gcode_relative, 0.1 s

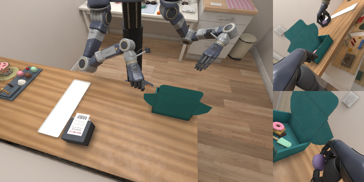R 474 -49 127, 17 5 -98, 98 13 18, 24, tips 16 20 106, 16 74 107, 6 44 67, -10 41 60, -21 40 54. L 375 370 134, 14 -24 -96, -50 82 -27, 96, tips 15 12 123, 21 -106 124, 4 -106 125, -13 -107 122, -28 -104 102. Base. Camera 918 -142 712, -58 9 -81, 18 98 -1

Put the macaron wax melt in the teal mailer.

T1 G91 G1 X5.2 Y22.8 Z-0.8 A-0.3 B0.1 C2.4 S20.1
